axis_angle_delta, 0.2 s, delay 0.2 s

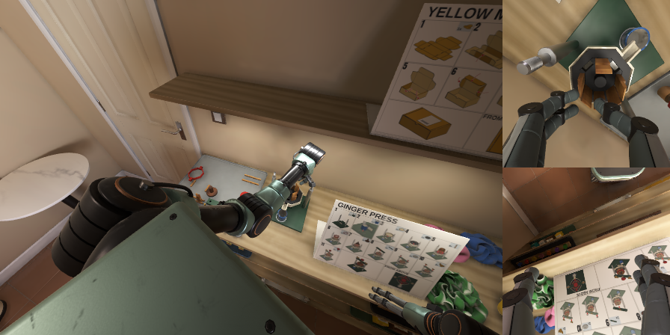R 421 -271 1035, 25 0 -97, 0 100 0, 126, tips 0 -75 146, 12 74 147, -12 74 147. L 636 218 1043, 16 14 -98, -86 51 -6, 20, tips 0 19 145, 12 -18 147, -12 -18 146. Base. Head 41 48. Camera 114 51 1705, 50 44 -74, 66 -75 0

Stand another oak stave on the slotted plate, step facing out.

right position: 0.0 0.0 0.0; rotation: -0.86 -0.52 -0.03 0.1
left position: -4.7 3.3 0.9; rotation: -0.15 0.13 -0.98 17.2; gripper: 1.9; thumb: 0.0 0.0 0.0; middle: 0.0 0.1 0.0
base: 0.0 0.0 0.0
head: -0.1 0.0
